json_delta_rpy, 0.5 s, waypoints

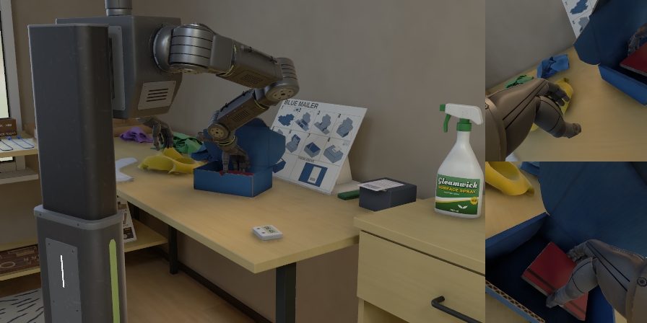R 517 1 51, 0 0 -100, 99 13 0, 75, tips 12 -5 105, 18 83 106, 3 83 105, -10 83 102, -24 89 85. L 460 245 127, 0 -18 -98, -100 -1 0, 45, tips 13 -11 105, 18 -68 105, 3 -68 106, -10 -69 102, -23 -70 92. Base. Camera -928 -1033 478, 81 55 -21, 56 -83 0

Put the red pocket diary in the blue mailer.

{"right": {"position": {"x": -0.4, "y": 0.5, "z": -34.1}, "rotation": {"roll": 0.0, "pitch": -0.2, "yaw": 0.0}, "grip": 0.74, "thumb": {"thumb_x": 0.1, "thumb_y": 37.2, "thumb_z": -0.9}, "index": {"index_x": -0.4, "index_y": -17.6, "index_z": 1.9}, "middle": {"middle_x": 0.1, "middle_y": -11.5, "middle_z": -0.1}, "ring": {"ring_x": -0.1, "ring_y": -7.6, "ring_z": 0.6}, "little": {"little_x": 0.1, "little_y": 0.6, "little_z": -0.5}}, "left": {"position": {"x": 0.1, "y": 0.4, "z": -0.1}, "rotation": {"roll": 0.1, "pitch": 0.0, "yaw": 0.0}, "thumb": {"thumb_x": 0.2, "thumb_y": -0.7, "thumb_z": 0.1}, "index": {"index_x": 0.8, "index_y": -0.3, "index_z": 0.1}, "middle": {"middle_x": 0.0, "middle_y": -0.3, "middle_z": 0.1}, "ring": {"ring_x": 0.0, "ring_y": -0.4, "ring_z": 0.0}, "little": {"little_x": 0.0, "little_y": -0.5, "little_z": -0.3}}, "base": {"forward": 0.2, "left": -0.1, "turn_left": 0.0}}
